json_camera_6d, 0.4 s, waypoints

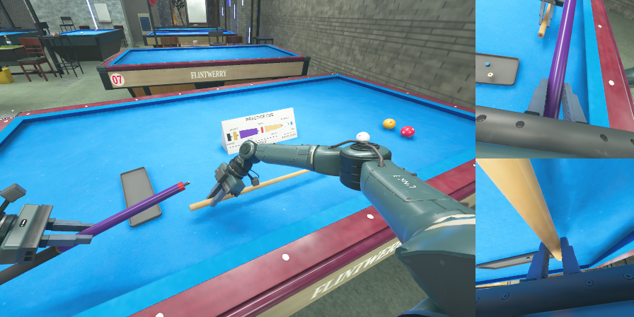R -86 138 663, -62 75 23, 41 55 -73, 19. L -347 172 459, 76 25 60, 41 53 -74, 23. Base. Head -24 36. Camera 555, 0 -81 -59
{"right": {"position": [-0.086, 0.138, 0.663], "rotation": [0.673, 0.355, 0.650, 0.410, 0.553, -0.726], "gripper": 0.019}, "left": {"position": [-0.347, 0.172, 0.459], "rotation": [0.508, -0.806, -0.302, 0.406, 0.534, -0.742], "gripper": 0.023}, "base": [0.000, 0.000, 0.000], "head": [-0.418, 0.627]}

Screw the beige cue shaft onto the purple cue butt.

{"right": {"position": [-0.052, 0.075, 0.602], "rotation": [0.609, 0.048, 0.792, 0.443, 0.807, -0.390], "gripper": 0.000}, "left": {"position": [-0.347, 0.171, 0.459], "rotation": [0.511, -0.805, -0.301, 0.406, 0.534, -0.742], "gripper": 0.000}, "base": [0.000, 0.000, 0.000], "head": [-0.416, 0.627]}
